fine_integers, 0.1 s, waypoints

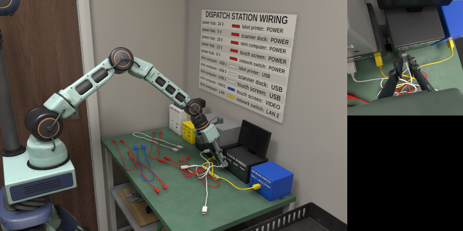R 713 -148 59, 39 -29 -87, -2 -95 31, 17. Base. Camera -63 -1112 730, 45 82 -35, 88 -48 1
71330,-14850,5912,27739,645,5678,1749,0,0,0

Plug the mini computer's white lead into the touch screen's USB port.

72376,-14882,5851,27728,425,5756,849,-37,38,-3
